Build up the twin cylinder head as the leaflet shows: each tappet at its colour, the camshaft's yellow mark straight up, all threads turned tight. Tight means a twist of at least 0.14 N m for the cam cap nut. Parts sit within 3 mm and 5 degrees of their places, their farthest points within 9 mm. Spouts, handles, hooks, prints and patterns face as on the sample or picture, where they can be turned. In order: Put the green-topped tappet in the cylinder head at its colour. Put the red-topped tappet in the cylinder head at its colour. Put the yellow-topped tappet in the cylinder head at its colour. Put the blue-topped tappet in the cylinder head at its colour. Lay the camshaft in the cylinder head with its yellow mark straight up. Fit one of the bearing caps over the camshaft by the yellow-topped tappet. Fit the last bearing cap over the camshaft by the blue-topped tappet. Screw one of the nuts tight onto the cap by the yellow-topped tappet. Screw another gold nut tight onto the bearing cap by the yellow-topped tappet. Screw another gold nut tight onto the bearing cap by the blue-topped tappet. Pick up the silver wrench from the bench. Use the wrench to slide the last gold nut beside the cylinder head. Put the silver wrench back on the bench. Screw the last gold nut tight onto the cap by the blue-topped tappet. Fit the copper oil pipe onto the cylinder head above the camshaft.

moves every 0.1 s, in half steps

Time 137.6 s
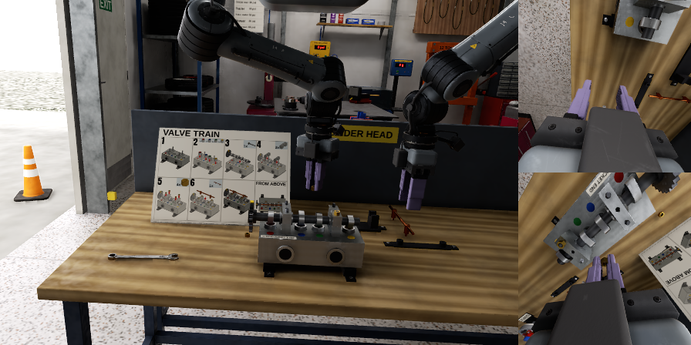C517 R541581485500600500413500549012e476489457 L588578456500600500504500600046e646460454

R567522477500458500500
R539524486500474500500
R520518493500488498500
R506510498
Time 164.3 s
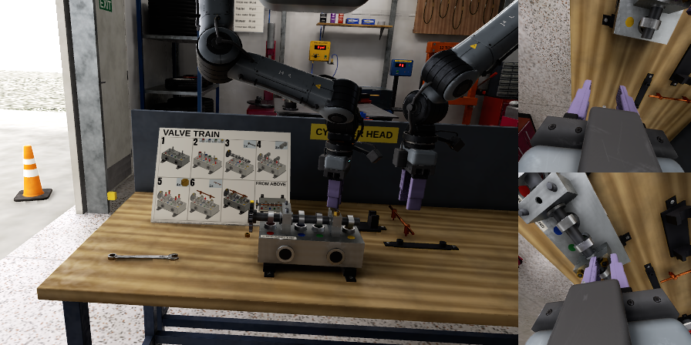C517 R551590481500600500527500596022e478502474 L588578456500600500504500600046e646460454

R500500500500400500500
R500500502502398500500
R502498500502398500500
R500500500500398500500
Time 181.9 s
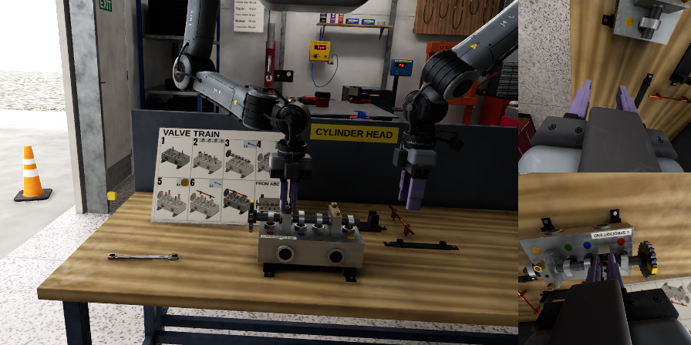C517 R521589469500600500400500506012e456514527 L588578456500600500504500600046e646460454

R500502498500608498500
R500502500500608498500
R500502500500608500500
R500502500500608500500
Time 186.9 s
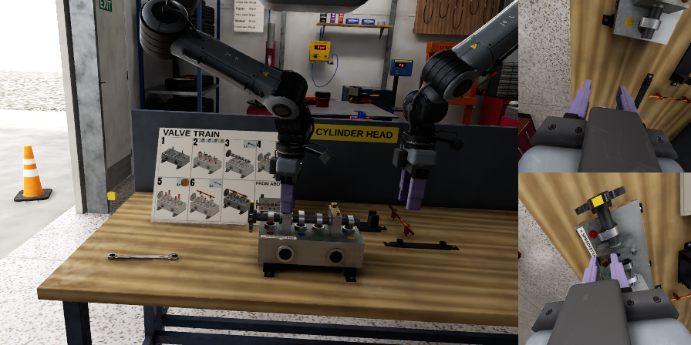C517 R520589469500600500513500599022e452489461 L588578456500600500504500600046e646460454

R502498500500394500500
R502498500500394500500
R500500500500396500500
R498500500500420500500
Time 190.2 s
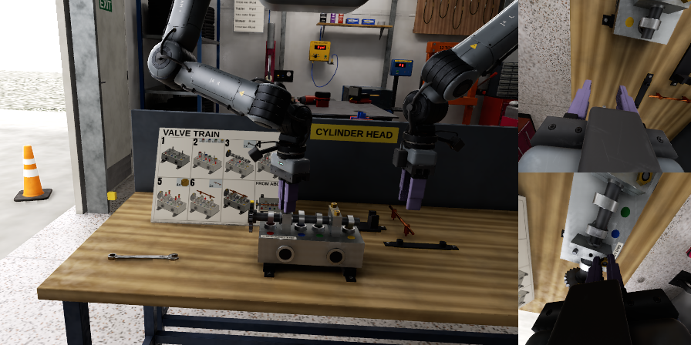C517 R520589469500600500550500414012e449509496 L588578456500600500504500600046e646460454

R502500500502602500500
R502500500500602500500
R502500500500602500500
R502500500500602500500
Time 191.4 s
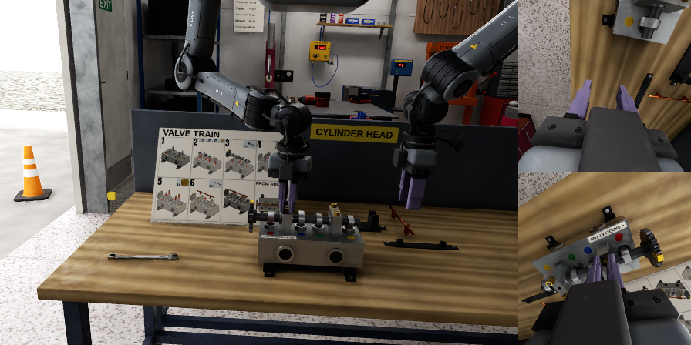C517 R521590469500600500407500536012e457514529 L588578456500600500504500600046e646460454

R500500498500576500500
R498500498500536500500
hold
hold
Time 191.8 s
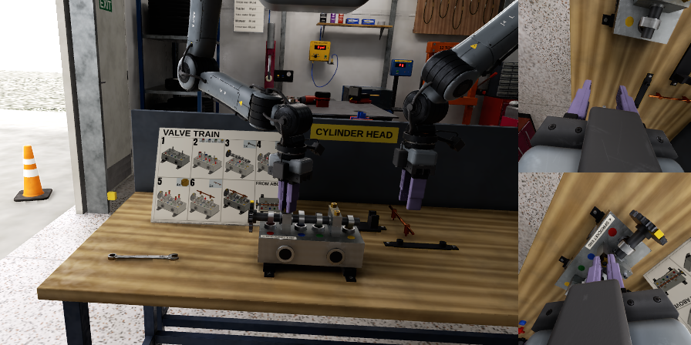C517 R521590469500600500425500566012e458514531 L588578456500600500504500600046e646460454

R498500500500498500510
hold
hold
hold
hold
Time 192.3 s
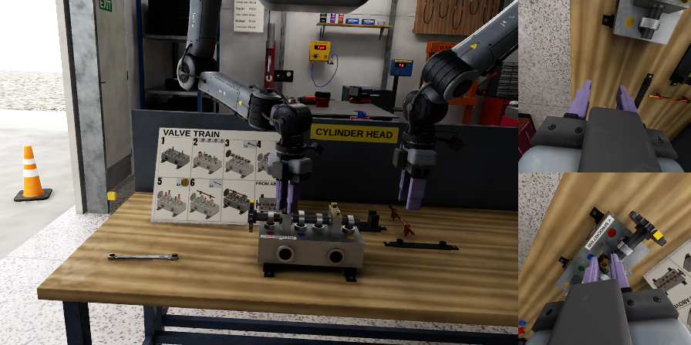C517 R520590469500600500425500566022e458514531 L587578456499600500504500600046e646460454

hold
R502500500500492500500
R502500498500456500500
R500500498500416500500
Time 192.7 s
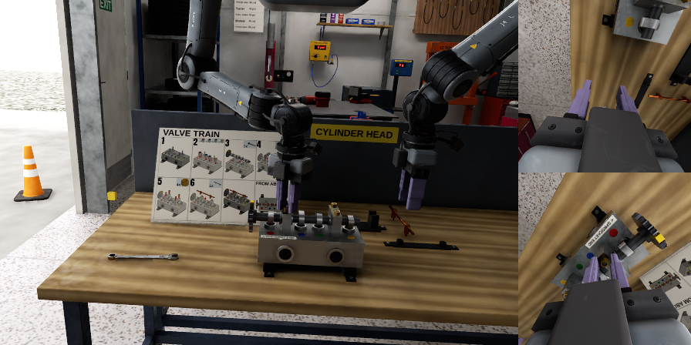C517 R521590469500600500416500554022e458514530 L588578456500600500504500600046e646460454

R500500500500400500500
R500500500500398500500e493500472
R500500500502398500500
R500500500502398500500
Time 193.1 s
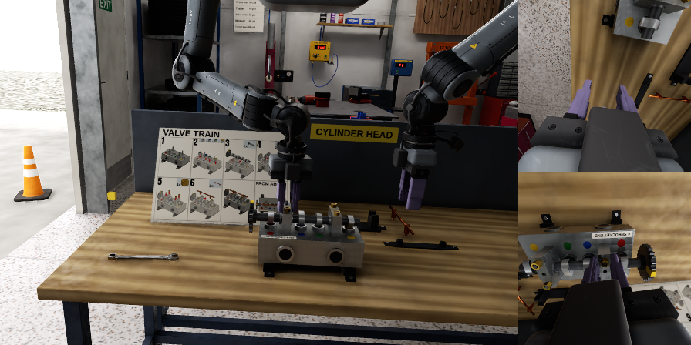C517 R520590469500600500402500479022e456514524 L588578456500600500504500600046e646460454

R502500500500400498500e494500458
R500500500500400498500
R500498498500400500500
R500500502500398500500
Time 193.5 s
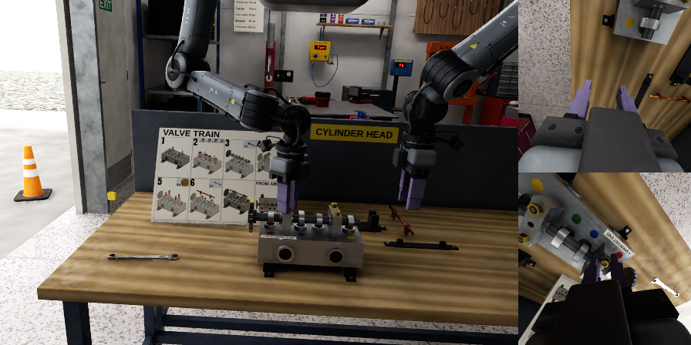C517 R521589469500600500445500416022e453514514 L587578456500600500504500600046e646460454

R500500500502398500500
R500500498502400500500
R502500500500400500500
R498502502500400500500
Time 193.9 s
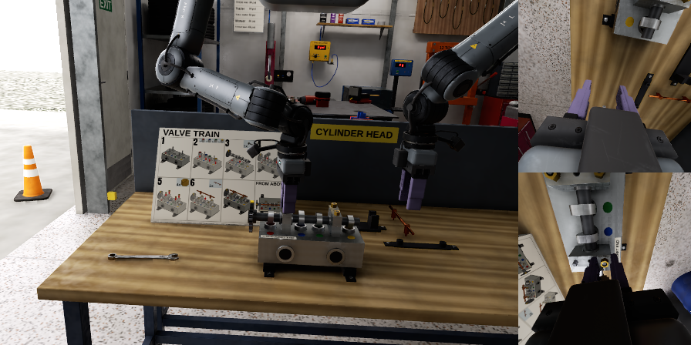C517 R521589469500600500520500402022e450511501 L588578456500600500504500600046e646460454

R500500500500398500500
R500500498500398500500
R500500500500400500500
R500500502502400500500
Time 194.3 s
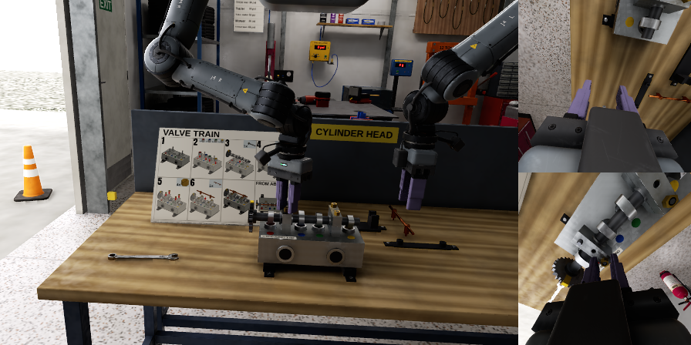C517 R520590469500600500578500437022e448506487 L588578456500600500504500600046e646460454

R502500502502398500500
R502500498500398498500
R502498500500398498500
R500498500500398500500
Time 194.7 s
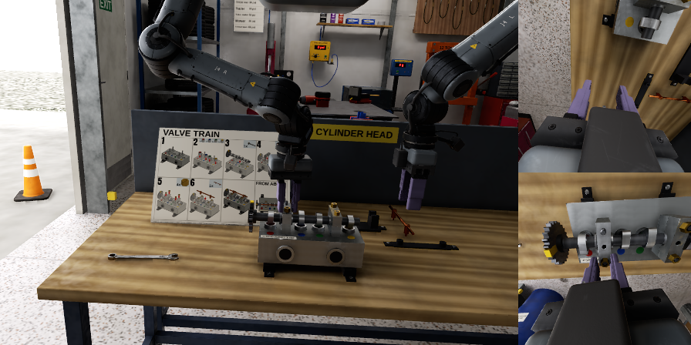C517 R520590469500600500598500520022e448500476 L587578456500600500504500600046e646460454

R502500500500398500500
R500500500500398500500
R498500500500400500500
R500500500500400500500
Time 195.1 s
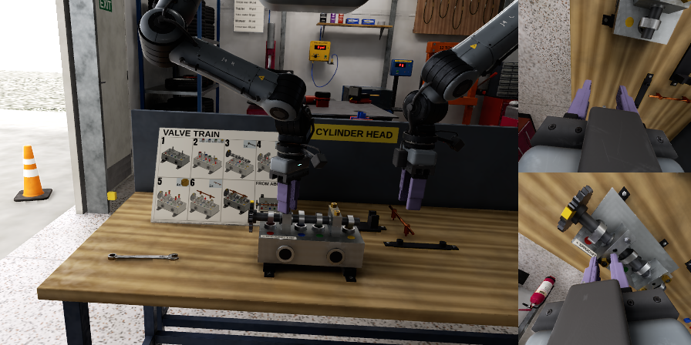C517 R520590469500600500555500583022e450493466 L588578456500600500504500600046e646460454

R502500500500398500500
R500500500502398500500
R500500500502398500500
R500498500500398498500
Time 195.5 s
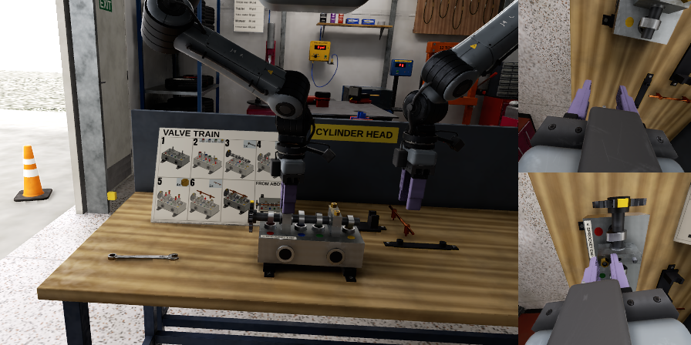C517 R521590469500600500480500598022e455486457 L588578456500600500504500600046e646460454

R500498500500398498500
R500500500500406500500
R502500500500442500500
R500500500500480500500
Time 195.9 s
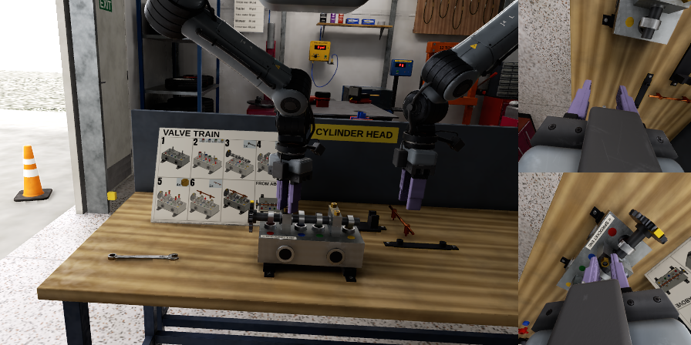C517 R521590469500600500427500568022e459480451 L588578456500600500504500600046e646460454

hold
R500500500500500500478
hold
hold
hold
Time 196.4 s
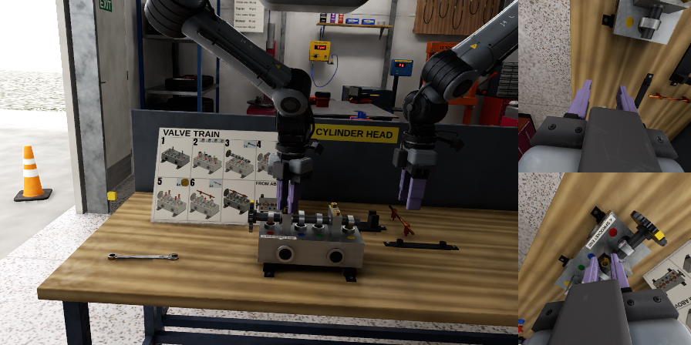C517 R521590469500600500424500565022e459479451 L588578456500600500504500600046e646460454

hold
hold
R500500500500508500500
R500500500500544500500
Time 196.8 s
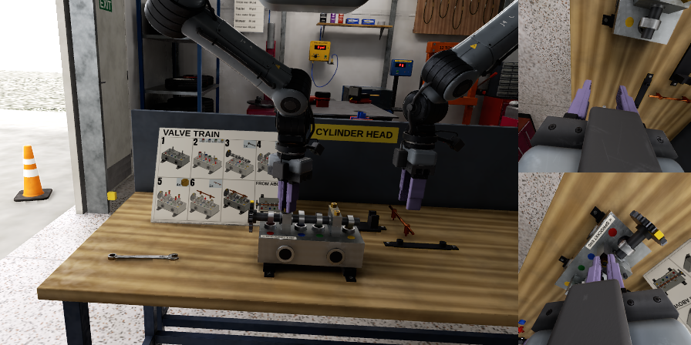C517 R521590469500600500425500566012e459480451 L588578456500600500504500600046e646460454

R500500500500582500500
R500500500500600500500
R500500500500602500500
R500500500502602500500
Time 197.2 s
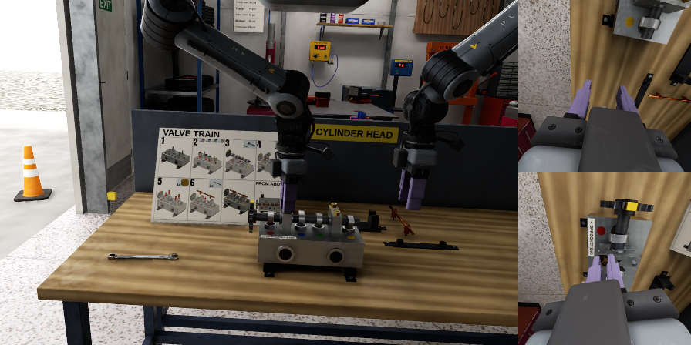C517 R521590469500600500487500599012e454486458 L588578456500600500504500600046e646460454

R500500500502602500500
R500500500500602500500
R500500500500602500500
R500500500500602500500e486534547
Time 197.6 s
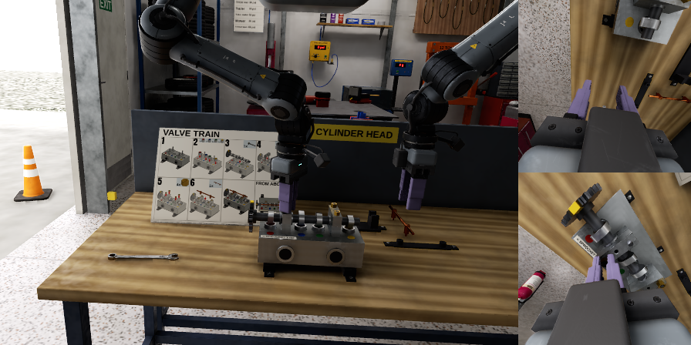C517 R521590469500600500561500580012e450493466 L588578456500600500504500600046e646460454

R500500500500602500500
R500500500500602500500
R500500500500602500500
R500500500500602500500
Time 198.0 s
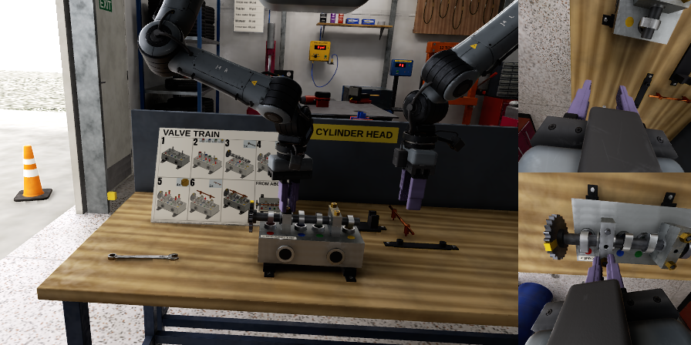C517 R521590469500600500599500513012e448500476 L588578456500600500504500600046e646460454

R500500500500602500500
R500500500500600500500
R500500500502600500500
R500500500502602500500
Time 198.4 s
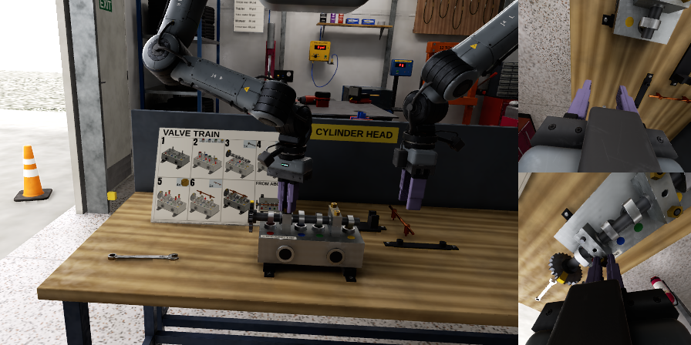C517 R520590469500600500585500448012e448506487 L588578456500600500504500600046e646460454

R500500500500602500500
R500500500500602500500
R500500500500602500500
R500500500500602500500
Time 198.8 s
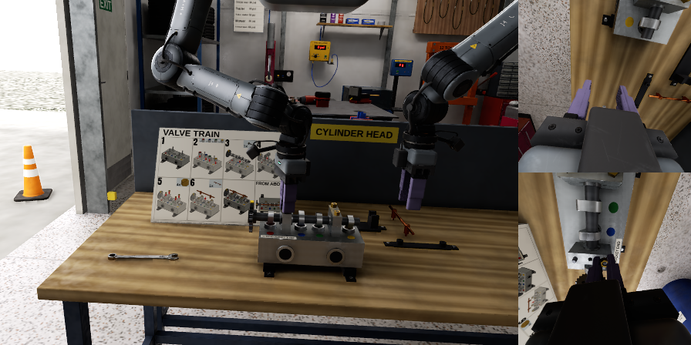C517 R521590469500600500513500401012e450511500 L588578456500600500504500600046e646460454

R500500500500602500500
R500500500502602500500
R500500500502600500500
R500500500500600500500
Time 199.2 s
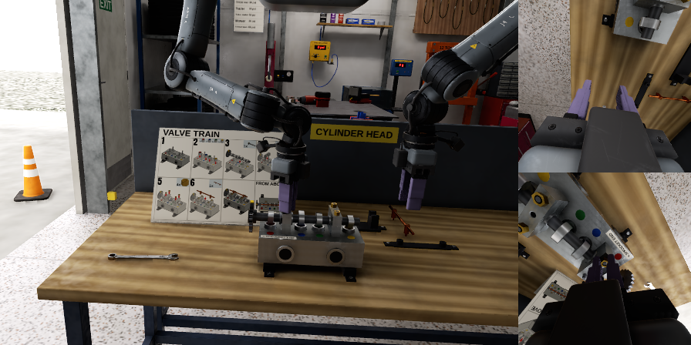C517 R521590469500600500447500415012e454514515 L588578456500600500504500600046e646460454

R500500500500602500500
R500500500502602500500
R500500500502600500500
R500500500500600500500
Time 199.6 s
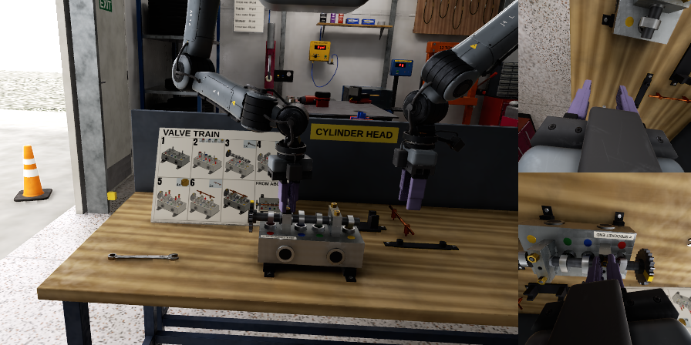C517 R521590469500600500401500487012e456514525 L588578456500600500504500600046e646460454

R500500500500602500500
R500500500500602500500
R500500500500594500500
R500500500500558500500
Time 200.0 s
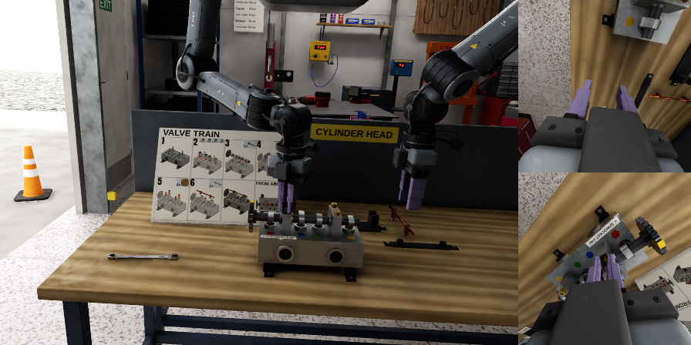C517 R521590469500600500419500559012e457514530 L588578456500600500504500600046e646460454

hold
hold
R500500500500498500510
hold
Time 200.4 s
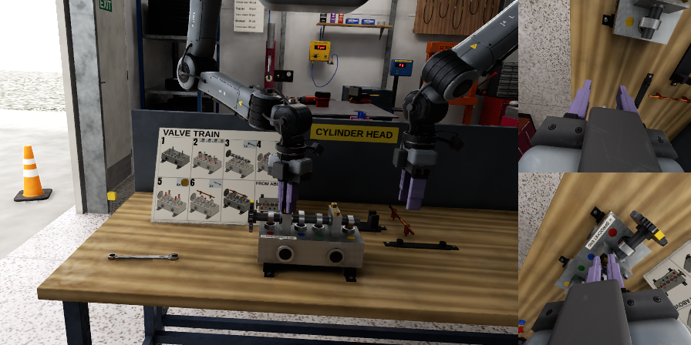C517 R521590469500600500425500566012e458514531 L588578456500600500504500600046e646460454

hold
hold
R500500500500494500500
R500500500500456500500
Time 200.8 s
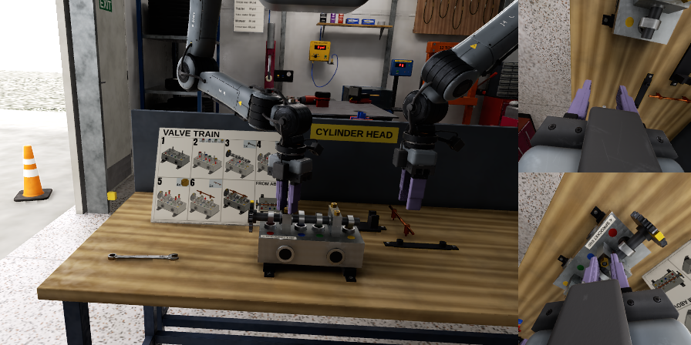C517 R521590469500600500423500564022e458514531 L588578456500600500504500600046e646460454

R500500498500418500500
R500500498500402500500
R500500500500398500500e493502468
R500500500500398500500
